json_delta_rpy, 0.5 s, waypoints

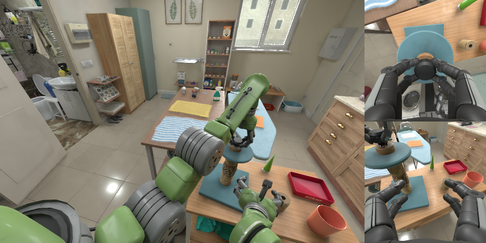R 457 -137 273, 83 -24 -50, -28 -96 0, 80, tips 18 -48 146, 18 48 146, -18 48 146, -18 -48 146. L 629 -58 335, 0 0 -100, -20 -98 0, 21, tips 19 18 145, 18 -19 145, -18 -18 145, -18 19 145. Camera 117 28 747, 79 27 -56, 33 -95 0

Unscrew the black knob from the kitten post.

{"right": {"position": {"x": 0.7, "y": -0.1, "z": -0.5}, "rotation": {"roll": 0.2, "pitch": -0.1, "yaw": -0.1}, "thumb": {"thumb_x": 0.0, "thumb_y": -0.2, "thumb_z": 0.0}, "index": {"index_x": 0.0, "index_y": 0.3, "index_z": 0.0}, "middle": {"middle_x": 0.0, "middle_y": 0.4, "middle_z": 0.0}, "ring": {"ring_x": 0.0, "ring_y": -0.3, "ring_z": 0.0}}, "left": {"position": {"x": -0.1, "y": 0.1, "z": 1.1}, "rotation": {"roll": -0.4, "pitch": -0.1, "yaw": -4.4}, "grip": 0.20, "thumb": {"thumb_x": 0.3, "thumb_y": 2.5, "thumb_z": 0.5}, "index": {"index_x": 0.0, "index_y": -3.0, "index_z": 0.7}, "middle": {"middle_x": 0.0, "middle_y": -2.6, "middle_z": 0.8}, "ring": {"ring_x": 0.0, "ring_y": 2.9, "ring_z": 0.7}}}
